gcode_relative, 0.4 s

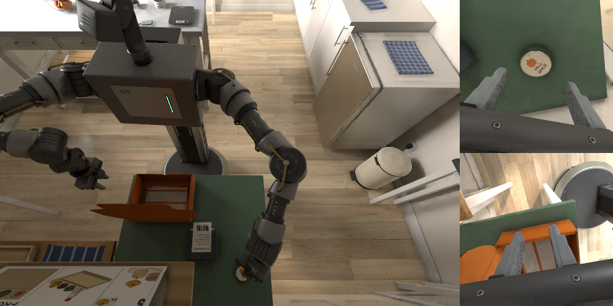R 381 -198 192, 0 0 -100, -100 -6 0, 34. L 658 394 86, 22 -14 -97, 55 83 0, 80. Base. Camera 627 327 994, -46 -3 -89, -6 100 0

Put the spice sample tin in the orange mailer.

T2 G91 G1 X10.0 Y-7.7 Z-49.2
